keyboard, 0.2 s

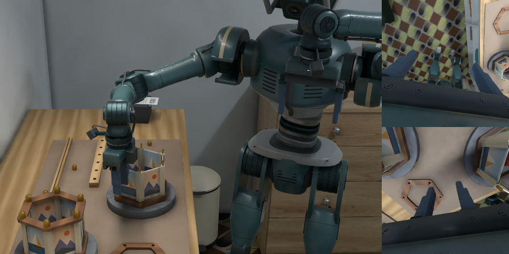R -170 776 1304, 1 100 1, 28 -1 96, 41. L 272 495 1159, 0 100 0, -93 0 38, 110. Base. Camera 934, 1 42 91, 100 -2 0

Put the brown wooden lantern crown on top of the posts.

R> d9 f21 s34 q6
